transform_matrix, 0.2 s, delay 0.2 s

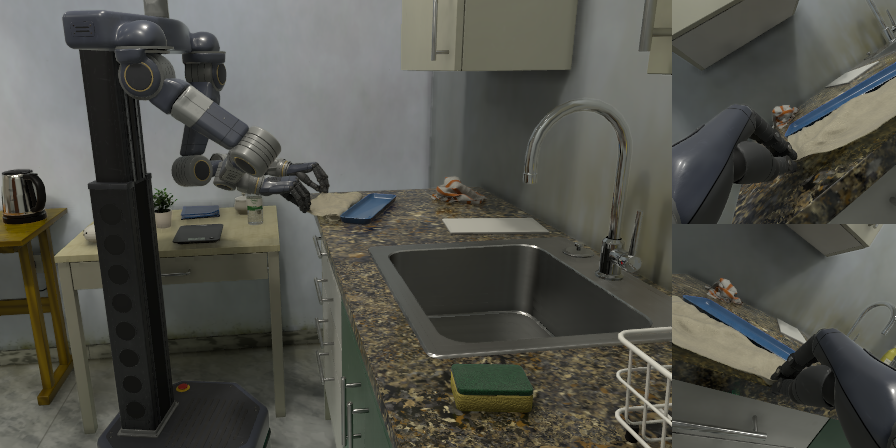R 394 71 945, 58 17 -80, 81 -5 58, 0, tips 16 44 125, 22 52 126, 8 51 127, -13 47 122, -28 49 109. L 423 297 945, 65 -16 -74, -74 8 -67, 0, tips 15 -41 126, 21 -51 126, 8 -50 127, -13 -47 122, -28 -49 110. Base. Camera 634 -1478 1334, -9 96 -27, 100 9 -1
right matrix: -0.062 0.813 0.579 0.394 0.984 -0.048 0.172 0.071 0.168 0.581 -0.797 0.945; gripper: 0.000; thumb: 0.016 0.044 0.125; index: 0.022 0.052 0.126; middle: 0.008 0.051 0.127; ring: -0.013 0.047 0.122; little: -0.028 0.049 0.109
left matrix: -0.165 -0.741 0.651 0.423 -0.984 0.082 -0.156 0.297 0.062 -0.666 -0.743 0.945; gripper: 0.000; thumb: 0.015 -0.041 0.126; index: 0.021 -0.051 0.126; middle: 0.008 -0.050 0.127; ring: -0.013 -0.047 0.122; little: -0.028 -0.049 0.110
base: 0.000 0.000 0.000

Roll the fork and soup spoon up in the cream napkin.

right matrix: -0.111 0.811 0.575 0.370 0.974 -0.028 0.227 0.077 0.200 0.585 -0.786 0.936; thumb: 0.020 0.080 0.107; index: 0.019 0.029 0.116; middle: 0.005 0.038 0.120; little: -0.027 0.050 0.109
left matrix: -0.164 -0.742 0.650 0.416 -0.984 0.082 -0.155 0.300 0.062 -0.666 -0.743 0.942; thumb: 0.019 -0.081 0.106; index: 0.019 -0.029 0.115; middle: 0.005 -0.037 0.120
